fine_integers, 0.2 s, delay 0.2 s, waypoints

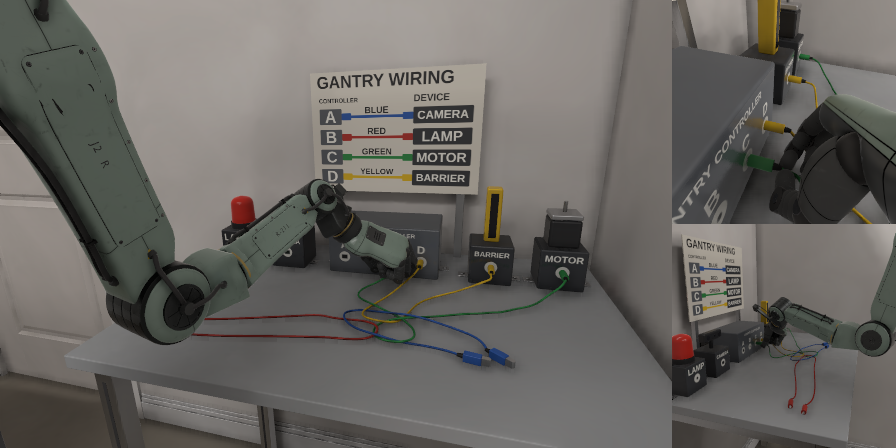R 630 -237 28, 50 -1 -87, -2 -100 0, 0, tips 22 47 129, 25 66 131, 8 53 86, -14 49 76. Base. Camera -196 -396 398, 90 31 -29, 32 -95 -3
62969,-23688,2823,30340,-254,8051,0,2187,4703,12874,2495,6608,13071,804,5270,8577,-1351,4856,7580,0,0,0

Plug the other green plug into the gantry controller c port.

63613,-23629,2807,30341,-237,8171,0,2282,5031,12725,2552,6276,12942,807,5275,8060,-1350,4957,7232,17,0,8
